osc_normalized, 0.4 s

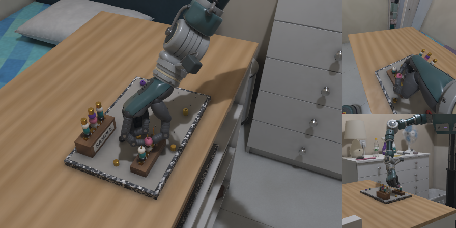R 528 12 58, -27 33 -90, 77 64 0, 5, tips 17 31 107, 18 59 108, 7 43 69, -10 41 61, -22 40 55. Base. Camera 276 401 571, 33 -66 -68, -90 -45 -1

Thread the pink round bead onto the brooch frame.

[0.000, 0.000, -0.025, 0.000, 0.000, 0.000, 0.94, 0.000, 0.000, 0.000, 0.000, 0.000, 0.000, 0.000, 0.000, 0.000, 0.000, 0.000, 0.000, 0.000, 0.000, 0.000, 0.000, 0.000, 0.000]
